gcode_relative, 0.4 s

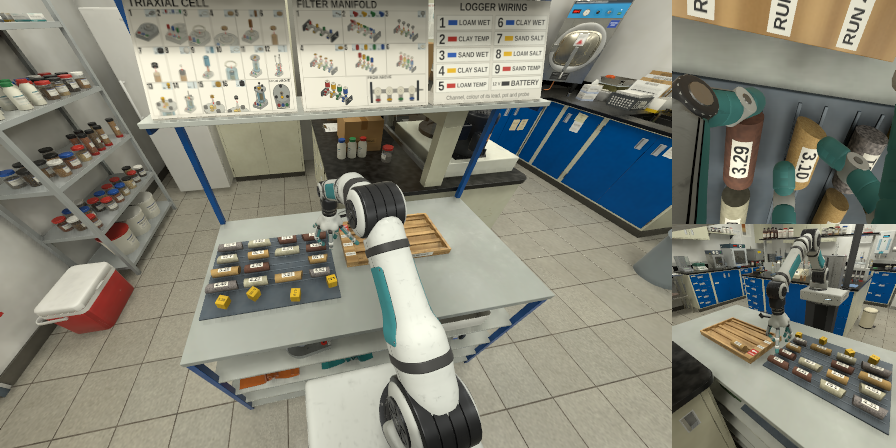R 686 70 947, -9 0 -100, -73 68 6, 52, tips 0 -34 147, 110 -36 131, 20 27 147, -20 27 147, -112 -36 129. Base. Camera 25 172 1663, 72 -14 -68, -18 -98 0

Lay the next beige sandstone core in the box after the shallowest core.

G91 G1 X-29.2 Y50.8 Z-7.8 A4.3 B1.1 C32.9 S52.2
